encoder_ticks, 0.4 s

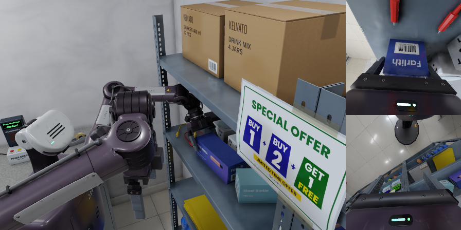R joints 170 21 -140 83 63 115 -81, 361 -100 1575, 0 0 -100, 0 100 0, 110. L joints 1 120 -11 87 -46 58 57, 483 476 1302, 34 -50 -80, 83 56 0, 98. Torso joints 899. Base. Camera 505 -536 2012, -14 87 -48, 99 13 -6
3983,2282,449,2994,2759,3359,1124,110,2060,3414,1923,3040,1529,2714,2692,98,899,0,0,2048

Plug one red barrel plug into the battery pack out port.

3983,2282,449,2994,2760,3359,1125,110,2208,3385,1854,3129,1478,2632,2746,98,899,0,0,2048
